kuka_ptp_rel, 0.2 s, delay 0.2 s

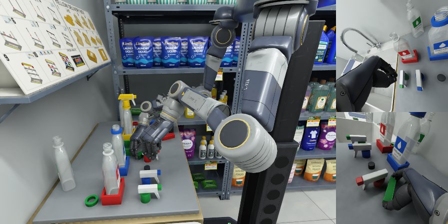R joints 14 19 -10 54 49 -66 -58, 471 -115 38, -24 28 -93, 73 68 1, 72, tips 15 4 124, 24 97 126, 6 87 125, -9 40 57, -21 40 52. L joints 47 45 -109 110 5 -98 98, 409 141 195, 0 0 -100, -86 -52 0, 0, tips 15 -42 125, 24 -51 125, 7 -50 126, -10 -41 62, -21 -40 56. Torso joints 826. Base. Camera 377 682 563, -4 -93 -36, -100 5 -1

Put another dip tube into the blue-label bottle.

R: PTP_REL {A1 0.26, A2 -0.42, A3 -0.07, A4 2.44, A5 -0.69, A6 -1.45, A7 1.51}
R: GRIP(57.4)
